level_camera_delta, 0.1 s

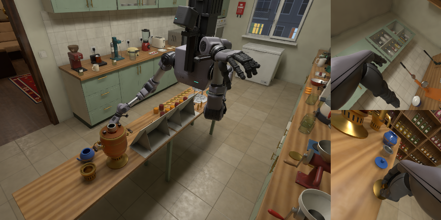R -421 1086 1264, 0 100 0, -64 -1 -77, 11, tips 15 34 124, 22 60 125, 5 59 125, -11 40 64, -27 38 56. L 255 249 567, 35 69 -63, -8 69 71, 96, tips 15 12 123, 26 -105 124, 5 -106 125, -16 -106 122, -40 -102 103. Base. Camera 1117, 2 55 83, 100 -4 0

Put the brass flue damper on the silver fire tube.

R500488500500500500489t501508498i500495499m500495499r500500498l500500498 L500500500 B500500500
